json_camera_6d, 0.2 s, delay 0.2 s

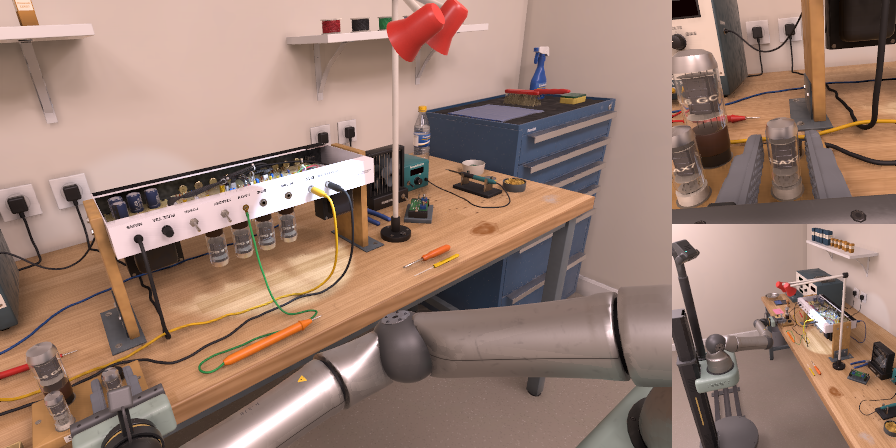R -326 232 609, -57 -31 76, 82 -29 50, 31. Base. Camera 1291, -6 -91 -42
{"arm": {"position": [-0.326, 0.232, 0.609], "rotation": [-0.065, -0.908, -0.414, 0.818, -0.286, 0.500], "gripper": 0.031}, "base": [0.000, 0.000, 0.000]}

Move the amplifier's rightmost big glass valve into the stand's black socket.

{"arm": {"position": [-0.323, 0.234, 0.606], "rotation": [-0.065, -0.908, -0.414, 0.818, -0.286, 0.500], "gripper": 0.043}, "base": [0.000, 0.000, 0.000]}
